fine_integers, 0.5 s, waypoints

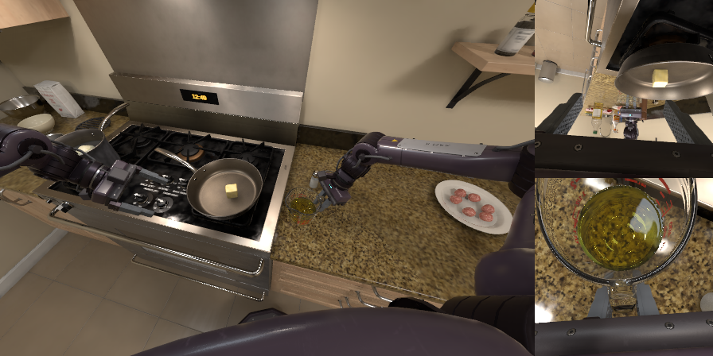R 468 -271 958, -3 37 -93, 100 9 0, 23. L 483 242 1122, -11 -76 -64, 99 -14 0, 100. Base. Head -10 49. Camera 133 -14 1544, 65 -11 -75, -17 -98 0
46816,-27059,95779,-19140,-20891,-3706,2307,48331,24192,112162,18332,15951,-8621,10045,0,0,0,-1752,8505

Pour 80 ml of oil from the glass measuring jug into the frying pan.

46687,-26828,99508,-19164,-20706,-3884,0,48291,24147,111743,18333,15953,-8621,10045,1,1,2,-1781,8501
